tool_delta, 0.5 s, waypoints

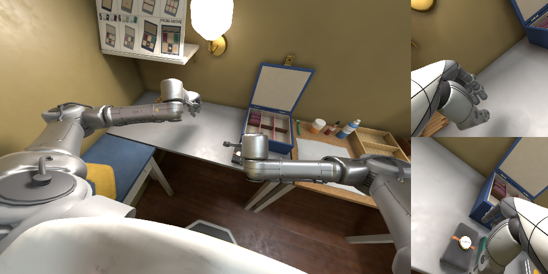R 177 544 348, 1 100 1, 38 -1 92, 74, tips 9 -10 133, 16 112 134, 7 47 80, -11 44 71. L -52 471 541, 4 99 9, -39 10 -92, 17, tips 16 -34 134, 26 -67 136, 7 -67 135, -11 -43 71. Base. Camera 604, 0 78 63, 100 0 0

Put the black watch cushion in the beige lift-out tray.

R500501532499501501501t500499500i500500500m500500500r500500500 L500500500500500500501t500501500r500500500 B500500500
